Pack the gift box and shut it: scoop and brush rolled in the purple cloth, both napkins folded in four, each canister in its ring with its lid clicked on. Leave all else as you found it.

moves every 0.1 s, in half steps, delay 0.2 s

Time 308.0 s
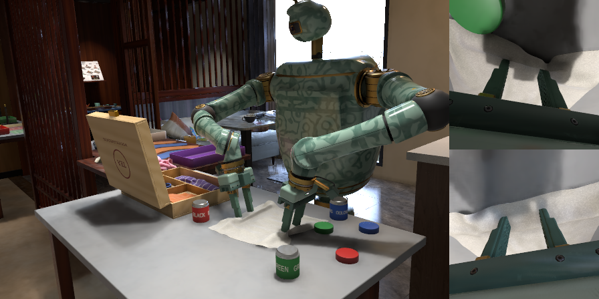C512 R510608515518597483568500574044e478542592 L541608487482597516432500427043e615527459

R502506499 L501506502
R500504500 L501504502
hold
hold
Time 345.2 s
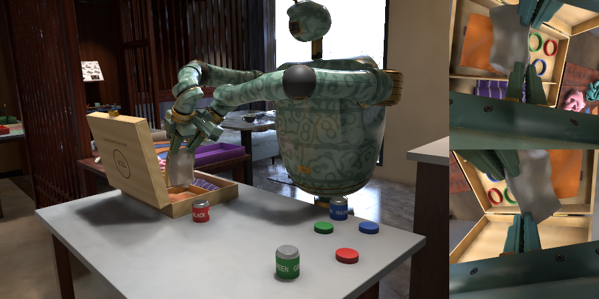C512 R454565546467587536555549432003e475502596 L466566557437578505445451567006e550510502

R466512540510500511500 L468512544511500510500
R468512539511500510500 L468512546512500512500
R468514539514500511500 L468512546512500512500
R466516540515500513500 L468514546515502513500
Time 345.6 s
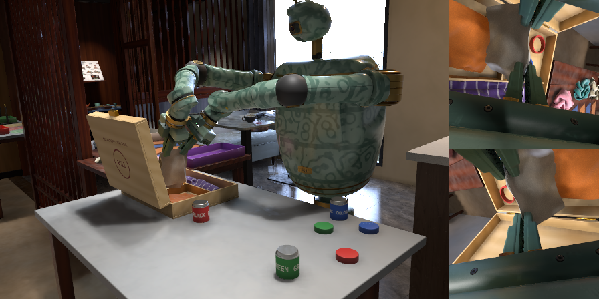C512 R446568555462582542552557436003e472502601 L458569566432573510448443563006e546517510

R466518540516500515500 L468516546518502514500
R467520538518498516500e497516499 L470518545518500516500
R470522536518498516500 L472518544518500516500
R479518530515500513500 L477516535516502515500
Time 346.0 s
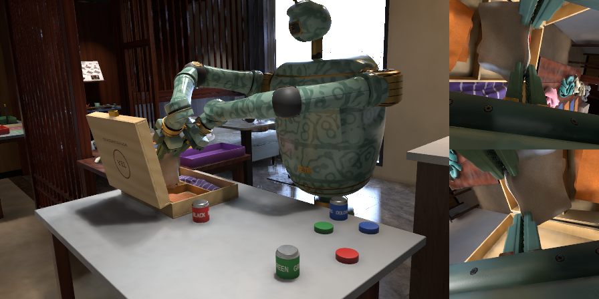C512 R439571564455573551546568443003e472503602 L451572575426565517453432556004e544525517

R485514520511500510500 L485512525512502512500
R493506510 L494506511508500507500
R499502503 L501502506
L502500504
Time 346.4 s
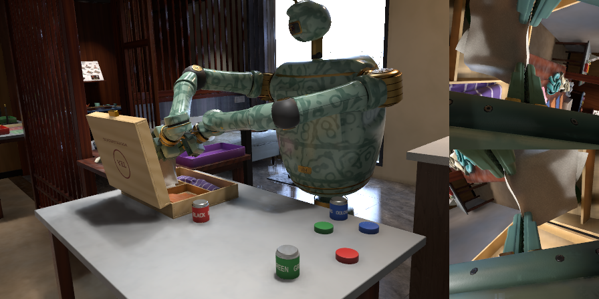C512 R434575569449563558540577451003e471506601 L446576581421556523460423549003e544533522

hold
hold
hold
hold
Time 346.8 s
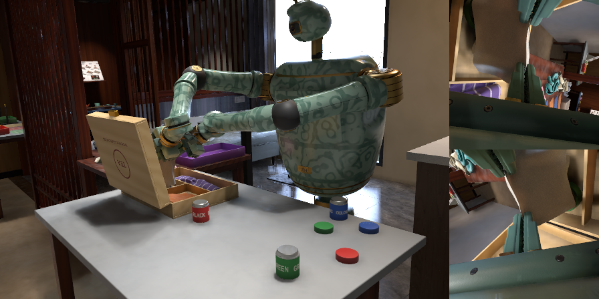C512 R434575570448563558540577451003e471507601 L446576582420555523460422549003e544535523

R500498500501500502500
hold
hold
hold
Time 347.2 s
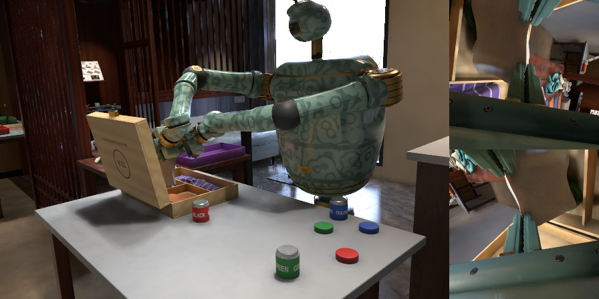C512 R434575570448563558540578451003e472507601 L446576582420555524460422549003e544535523

R502498499
hold
hold
hold
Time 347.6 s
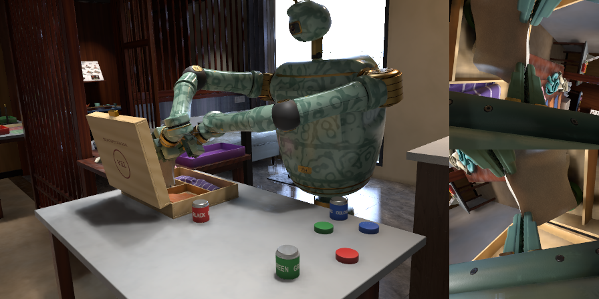C512 R434575569448563558540578451003e472507601 L446576582420555524460422549003e544535523

hold
hold
hold
hold
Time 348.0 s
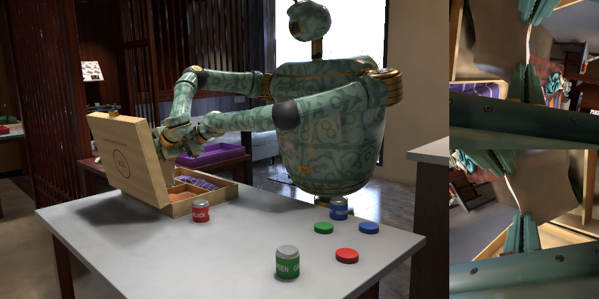C512 R434575569448563558540578451003e472507601 L446576582420555524460422549003e544535523

hold
hold
R500506500 L501506502
R501514502 L500514500
R502522499497500499500 L501524497498500496500
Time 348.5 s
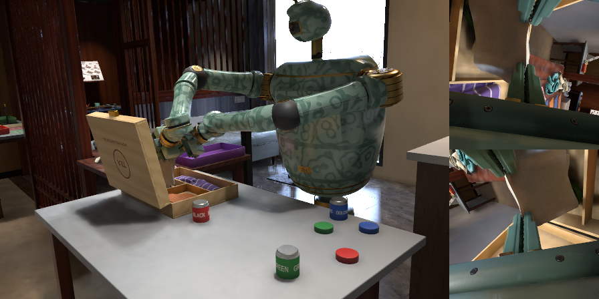C512 R434575569448563558540578451003e472507601 L446576582420555523460422549003e544535523

R506528495496500497500 L504528494496500495500
R514526487493500494500 L511526486493500494495
R519522480489500492500 L518522476489500492500
R522518476486500489500 L522520472486500489500
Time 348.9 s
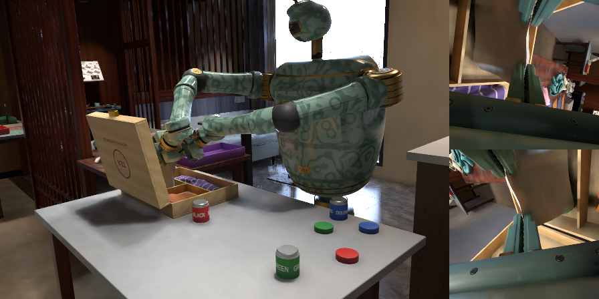C512 R434579569449564557540577450003e471510600 L446580581421557523459423549003e544537524

R523516474486500489500 L521518470485500487500
R523516474486500489500 L522518472485500487500
R523516474485500487500 L524516471486500489500
R521516475485500487500 L524518471485500487500
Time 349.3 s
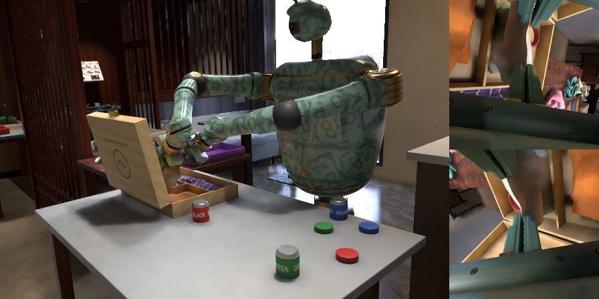C512 R439584564454572551546569444003e471513601 L450586576426565517454432556003e545534520

R521516475485500487500 L521516470485500487500
R520516473486500489500 L522516472487500486500
R522516472486500489500 L522516472487500486500
R522516472486500489500 L524518471487500486500
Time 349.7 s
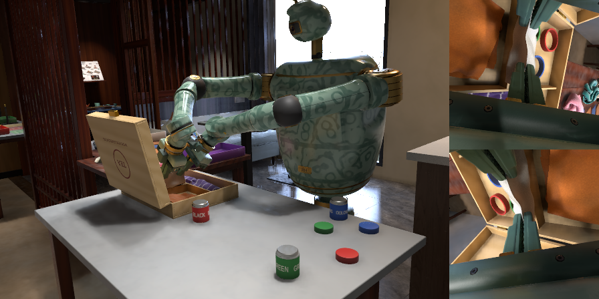C512 R443588558461581543552558437003e470516601 L455590570432572510448442563003e545531518

R521516475487502486500 L524516471486500489500
R523516474487502486500 L522516472488500488500
R522516472488500488500 L522516472488502488500
R522516472488500488500 L524514471488502488500
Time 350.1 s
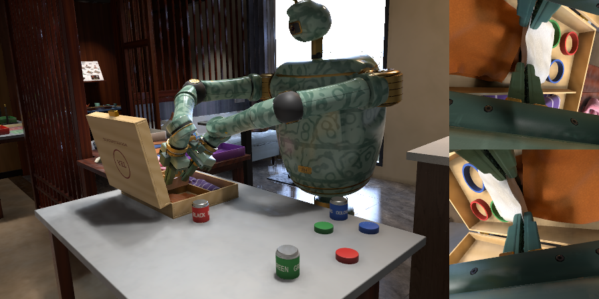C512 R447592553468587536555548432003e470520601 L459593564438578505444452568003e545528516

R522514472488500488500 L524514471488500488500
R522514472488500488500 L524514471488500488500e501498493
R522514472488500488500 L523514469487500486500
R522514472486500489500 L523514469487500486500
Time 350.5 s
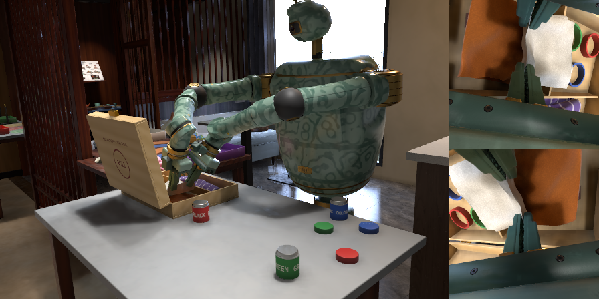C512 R452596546477594527559535428003e471523600 L465597557446584497441465573003e545526514

R522512472485502487500 L522512472487500486500
R518510478489502490500 L518508478489500490500
R513508485492500493500 L514506482492500493500
R507504492 L508504489496500495500
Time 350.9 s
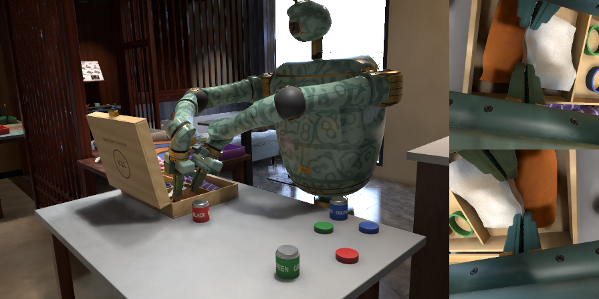C512 R457599540486597518561523424003e471528600 L470600551454588489439477576003e545525513

hold
R502498499
L501498502
hold
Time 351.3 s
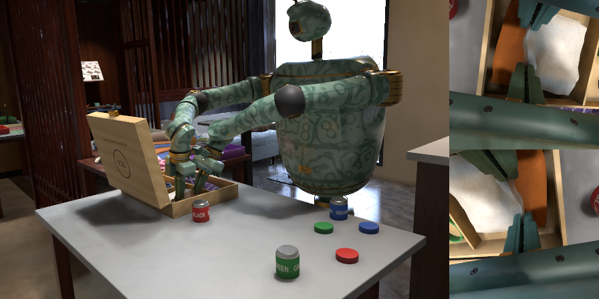C512 R459600538490598515562518424003e472529600 L471601549458589486438483577003e545524513

hold
R502500499498500496504 L502500499497500499510
R502500499496500495509 L502500499496500497500
R504500498493500494500 L504500498494498496500
R506498495492500493506 L506498495491498495505
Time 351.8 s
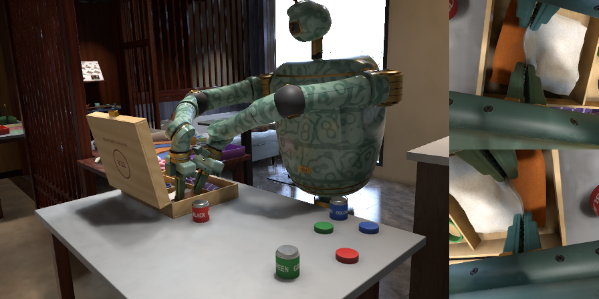C512 R459600538490598515562517424004e472529600 L472601549458589486438483577012e545524513

R509492491491500491500 L511492490490500493500
R512484488489500492500 L514484487489500492500
R513476490490500493500 L515478491490500493500
R510472493494500496500 L514474496493500494500
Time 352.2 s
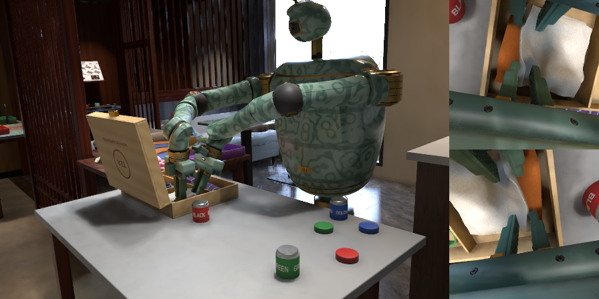C512 R460600537496599509563510423018e471530602 L473601547461590480437490577018e544522515

R507472497 L512474497
R510474498499500498503 L511472499499500498504
R510472498 L512472501
R511472499501500497500 L513472500499498498500
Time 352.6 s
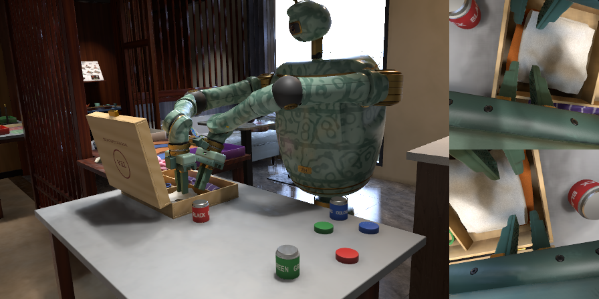C512 R462595535499600504563504423018e470528603 L475596546465590476437496578018e544517515

R512472501 L513474500
R511474499 L512474501502500499500
R509474500 L514474502
R509474500502500499503 L514474502501500497503
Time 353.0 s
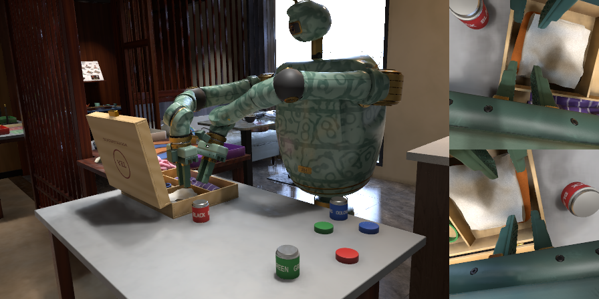C512 R464590534500600504563503423021e470525603 L478590546466591475436497577022e545512513

R509478500 L510480502
R508484498 L507484501
R504492500
hold
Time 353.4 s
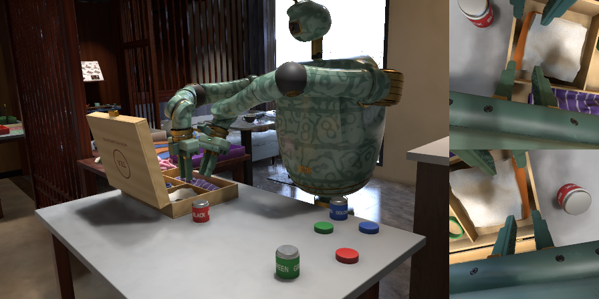C512 R466584534501600505563504423024e470522603 L480585546466591477437497577025e546508512

hold
R500498500
hold
hold
R497496508497498499500 L513494490
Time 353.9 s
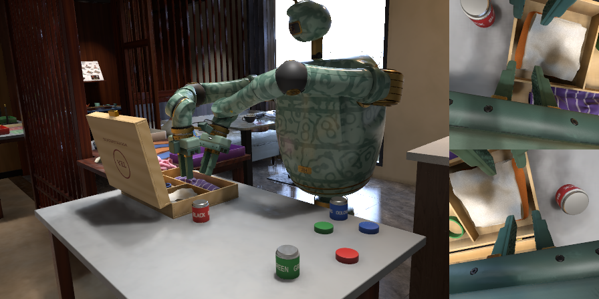C512 R466583534501600505563504423024e470522603 L481584546467591477437497577025e546508511

R490490516497498499503 L529490477499500498505
R485486525497498499500 L547484465500500496500
R481482531497496499505 L558482455500500496504
R480480533496492500500 L562482449500498496500e537474438
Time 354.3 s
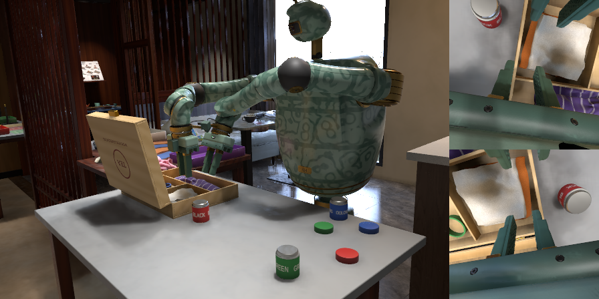C512 R465582536501600504564502423025e469521605 L484583544467591476437497577030e548506508

R484482532497486499503 L563484446499498494504e540480439
R489486529499478498500 L561486447501496493500
R495488527500468500500 L559492446502494495503
R500490524500464500500 L553496449502494495500
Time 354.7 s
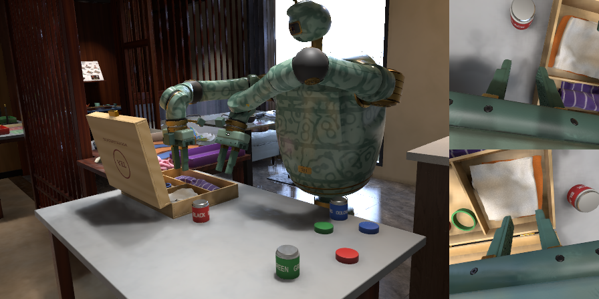C512 R461578543502600502570500429033e467519613 L498579532470592476436499577038e556500496

R503492521500462500505 L549498453502494495503
R504494518500462500500 L546498456503494496500
R503494516502462499500 L542498458503494496503
R506494517502462499500 L540500457503494496500
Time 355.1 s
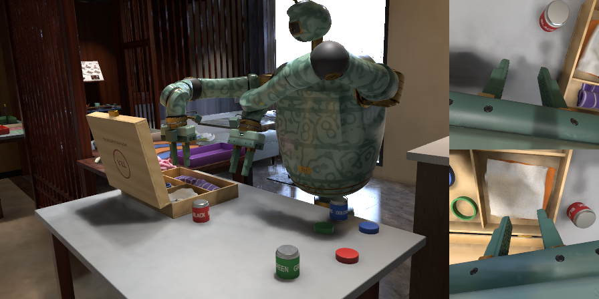C512 R460576548501600502587500450038e466517618 L509578522474594477433500574044e565498485

R506494517502462499505 L540500459503494496503
R505494515500462500500 L540500459503494496500
R505494515501464502500 L540500459503494496503
R506496517503464501500 L540500459501494497500
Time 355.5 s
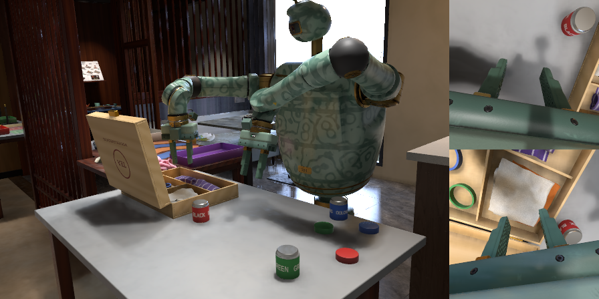C512 R461575551501600503597500477043e465515621 L518578513477595478430499571050e574497477

R505494515502462499504 L539500460501494497500
R506496513500462500500 L539502460503494496500
R504498514500462500500 L539504460503494496505
R504496514503462501500 L536504459503494496500
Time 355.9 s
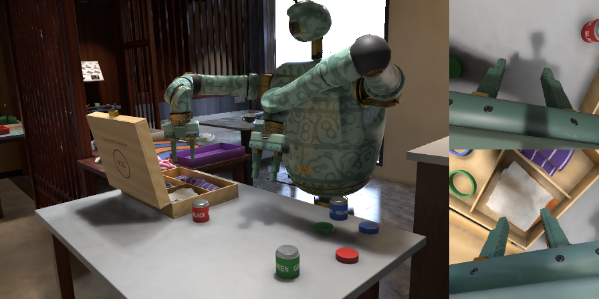C512 R462574554500600504600500501047e465513624 L525578505479595479427499569053e584496471

R506496513503462501505 L536504459
R507498510501462502500 L536504459501496497500
R505498511501464502500 L534506460501494497504
R505498511501464502500 L534508460503494496500
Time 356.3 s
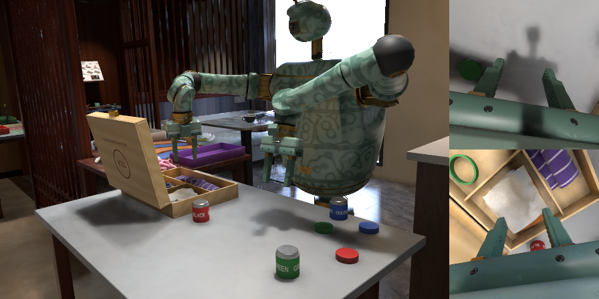C512 R463574557498600505594500533052e465511626 L534579495482596480425499566058e595497466

R504500509500464500500 L531508463
R504500505502478499500 L520504477502496499500
L507500492500498500500
R500500500500500500500 L500500500
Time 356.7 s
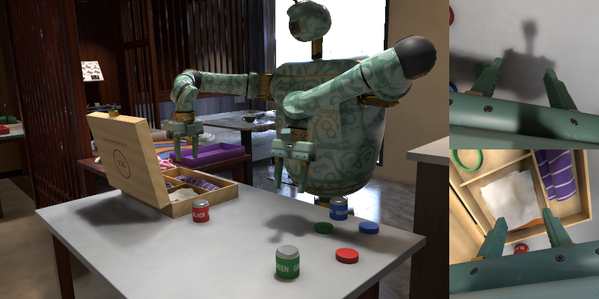C512 R464574559496600505582501557052e465509628 L541581487484597481423499563062e605499462

hold
R501498502
hold
R502498504500492500504 L509502491500498500503
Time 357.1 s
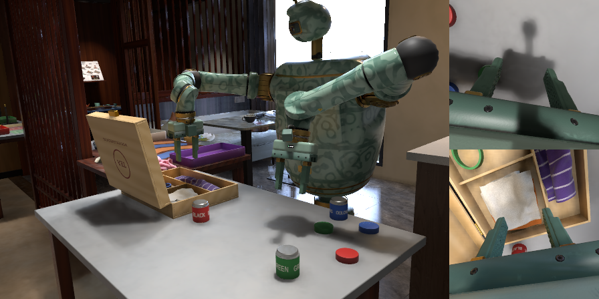C512 R464574559496600505582501558052e465509628 L541581486484597481422499563062e606499462

R503500505501476502500 L521506475502496499500
R505500506501466502500 L530508464502496499500
R508500507501462502500 L534508460502496499500
R506500508501462502504 L534508460501496497503e547518491
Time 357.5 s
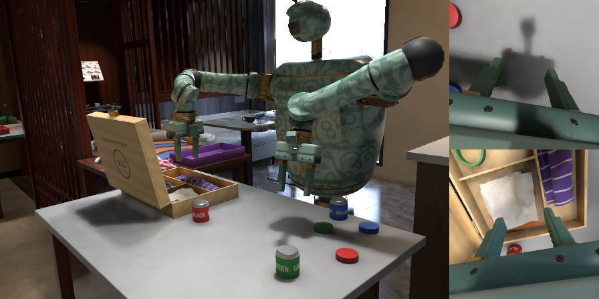C512 R464574560495600505577501564056e465509628 L543582484485597481421500562065e609499461

R504500509501462502500 L532508461503496496500e549528492
R506500508501462502500 L530510460503494496500e548524493
R506500508501462502500 L531510461e539518497
R505500506501462502503 L530510464500496500503e538520500
